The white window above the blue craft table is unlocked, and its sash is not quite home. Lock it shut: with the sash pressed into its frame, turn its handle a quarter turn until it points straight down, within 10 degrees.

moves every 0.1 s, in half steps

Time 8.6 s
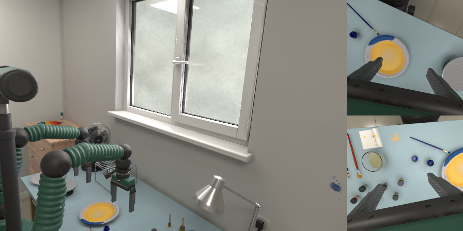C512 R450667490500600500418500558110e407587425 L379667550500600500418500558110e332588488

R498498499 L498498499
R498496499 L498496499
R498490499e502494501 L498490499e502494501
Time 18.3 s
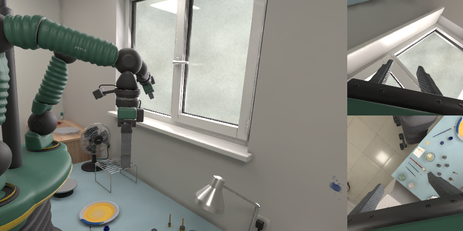C512 R470569403500600500481500598110e394489386 L469536577511544589458421545060e390493486

L526394571555516492500
L529392558552520495500
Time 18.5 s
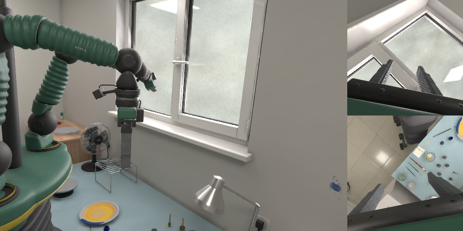C512 R470569403500600500481500598110e394489386 L472525585517527595458415531060e391493486

L536396544552522498500
L539402534551526499500
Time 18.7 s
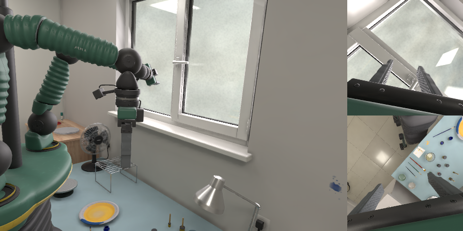C512 R470569403500600500481500598110e394489386 L476514590524509597459411518060e392493487

L545412521547530504500
L549422511545532510500
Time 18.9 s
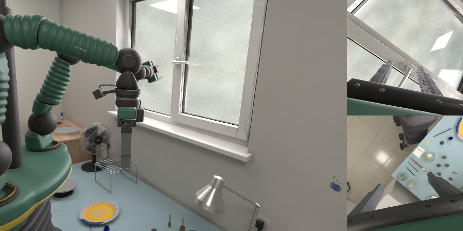C512 R470569403500600500481500598110e394489386 L481506593533494594462408507060e393494488

L554438499543534514500
L555456495541534517500
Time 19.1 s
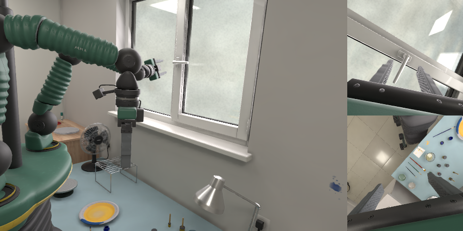C512 R470569403500600500481500598110e394489386 L486499593544482588467406497060e394494489

L553476494533532521500
L548488497525528520500
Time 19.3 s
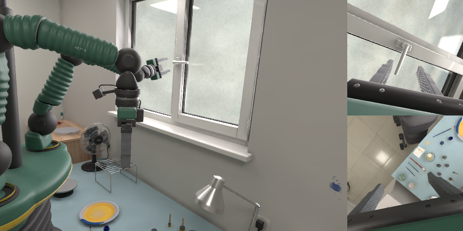C512 R470569403500600500481500598110e394489386 L492496593555475580473404489060e395495491

L534494501517520515500
L523498504509512511500
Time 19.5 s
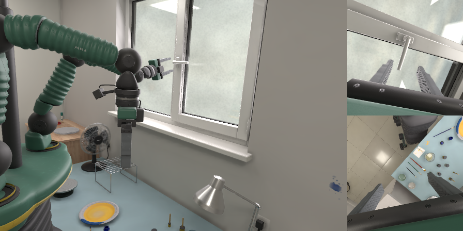C512 R470569403500600500481500598110e394489386 L497496593562474574477404485060e396496493

L522506506505508510500e499506534
L519504506506506508500e481506555
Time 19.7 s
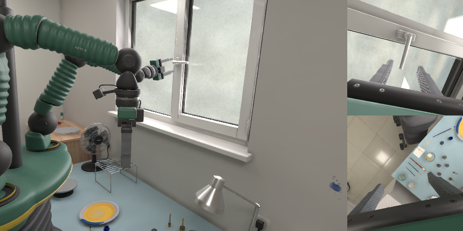C512 R470569403500600500481500598110e394489386 L499497594565475571480403483060e396496496

L510490506e477506554
L506484508e485506538
